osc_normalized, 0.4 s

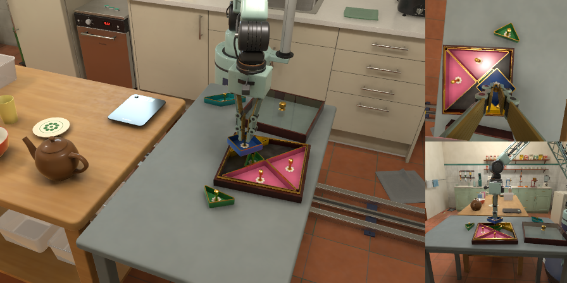R 789 261 130, 2 -1 -100, -1 -100 1, 14. Camera 1854 556 892, -75 -29 -59, -37 93 1

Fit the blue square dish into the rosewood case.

[-0.363, 0.365, -0.084, -0.001, 0.009, -0.001, 1.00]
